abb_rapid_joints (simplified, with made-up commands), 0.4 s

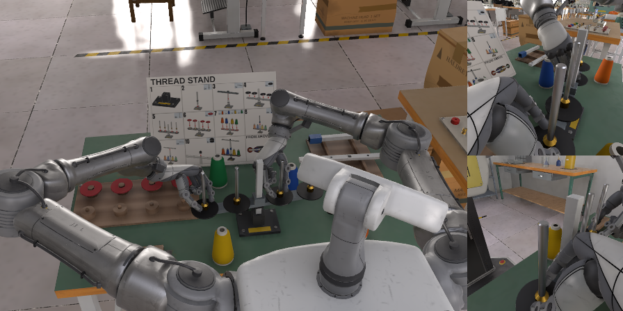R joints 81 30 -66 72 131 -96 -44, 561 -21 120, -48 -24 -85, -44 90 0, 12, tips 15 31 134, 17 71 135, 7 47 80, -11 44 71. L joints 79 77 -84 112 139 -39 -9, 544 187 119, -44 -43 -79, -69 72 0, 16, tips 15 -29 134, 16 -75 136, 7 -47 80, -11 -43 71. Torso joints 560. Base. Camera -358 210 1028, 76 -9 -64, -12 -99 -1
T_ROB_R: MoveAbsJ [81.1,30.1,-66.0,72.3,131.4,-95.6,-44.2], v10, fine, tool0;
T_ROB_R: g_MoveTo 12.1;
T_ROB_R: Set_thumb [15.3,30.8,134.2];
T_ROB_R: Set_index [16.6,71.3,135.2];
T_ROB_R: Set_middle [6.7,46.9,79.9];
T_ROB_R: Set_ring [-10.7,43.5,71.0];
T_ROB_L: MoveAbsJ [79.1,77.0,-84.4,111.8,139.2,-39.0,-9.5], v10, fine, tool0;
T_ROB_L: g_MoveTo 15.7;
T_ROB_L: Set_thumb [15.1,-29.1,133.8];
T_ROB_L: Set_index [16.3,-75.2,136.0];
T_ROB_L: Set_middle [6.6,-46.9,80.1];
T_ROB_L: Set_ring [-10.6,-43.3,71.1];
Set_torso [559.5];
Set_base [0.0,0.0,0.0];

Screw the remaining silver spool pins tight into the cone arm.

T_ROB_R: MoveAbsJ [80.9,30.7,-66.1,73.0,131.3,-94.6,-43.2], v10, fine, tool0;
T_ROB_R: g_MoveTo 8.8;
T_ROB_R: Set_thumb [15.4,30.9,134.4];
T_ROB_R: Set_index [16.7,64.5,135.2];
T_ROB_R: Set_middle [6.6,46.9,79.7];
T_ROB_R: Set_ring [-10.7,43.5,71.1];
T_ROB_L: MoveAbsJ [78.5,76.5,-83.5,110.7,140.0,-40.7,-10.8], v20, fine, tool0;
T_ROB_L: g_MoveTo 8.2;
T_ROB_L: Set_thumb [15.3,-33.6,133.8];
T_ROB_L: Set_index [16.4,-68.4,136.1];
T_ROB_L: Set_middle [6.5,-47.0,79.7];
T_ROB_L: Set_ring [-10.7,-43.1,71.0];
